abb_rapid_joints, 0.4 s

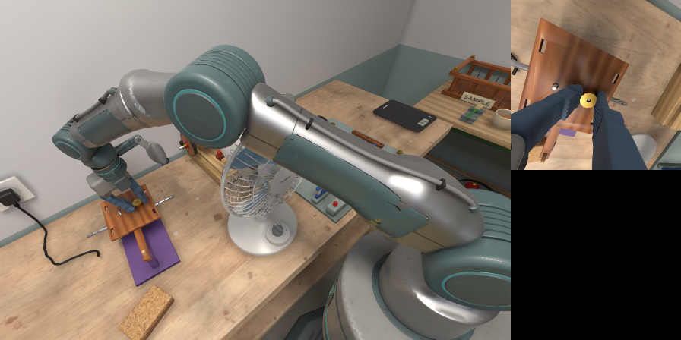R joints -20 59 59 -9 66 -148, 699 212 104, -2 -16 -99, -13 -98 16, 23. Torso joints 273. Base. Camera 135 322 658, 49 -52 -70, -75 -66 -4
MoveAbsJ [-20.4,59.2,59.4,-8.9,65.7,-148.2], vmax, fine, tool0;
g_MoveTo 23.0;
Set_torso [273.1];
Set_base [0.0,0.0,0.0];

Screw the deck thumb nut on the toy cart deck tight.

MoveAbsJ [-19.0,62.1,53.6,-2.3,73.1,-102.9], vmax, fine, tool0;
g_MoveTo 0.3;
Set_base [0.0,-0.1,0.0];
